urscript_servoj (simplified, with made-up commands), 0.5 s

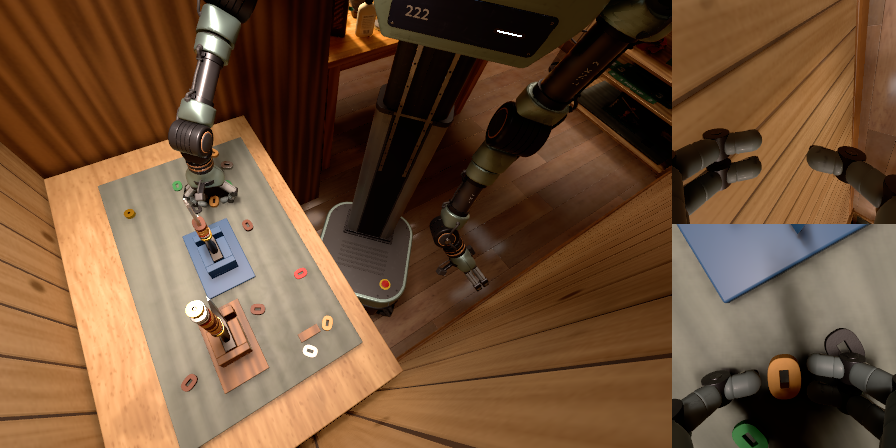R joints -32 42 89 42 -54 69, 244 -474 772, 7 0 -100, 35 -94 2, 33, tips 0 -26 129, 12 25 131, -12 25 130. L joints -8 -7 32 -85 -51 106, 200 331 633, 18 71 -69, -77 -33 -54, 33, tips 0 26 130, 12 -24 131, -12 -24 131. Torso joints 862. Base. Camera 646 -92 1547, -49 -4 -87, -24 97 9
right: servoj([-0.5518, 0.7314, 1.5617, 0.7382, -0.9394, 1.2071])
right: rq_move(187)
right: set_thumb([0.000, -0.026, 0.129])
right: set_index([0.012, 0.025, 0.131])
right: set_middle([-0.012, 0.025, 0.130])
left: servoj([-0.1334, -0.1176, 0.5517, -1.4807, -0.8962, 1.8483])
left: rq_move(189)
left: set_thumb([0.000, 0.026, 0.130])
left: set_index([0.012, -0.024, 0.131])
left: set_middle([-0.012, -0.024, 0.131])
set_torso([0.862])
set_base([0.000, 0.000, 0.0000])

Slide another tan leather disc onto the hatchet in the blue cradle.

right: servoj([-0.5534, 0.7308, 1.5625, 0.7357, -0.9386, 1.2087])
right: rq_move(217)
right: set_thumb([0.000, -0.018, 0.128])
right: set_index([0.012, 0.016, 0.129])
right: set_middle([-0.012, 0.017, 0.129])
left: set_thumb([0.000, 0.025, 0.129])
set_base([0.000, 0.000, 0.0003])
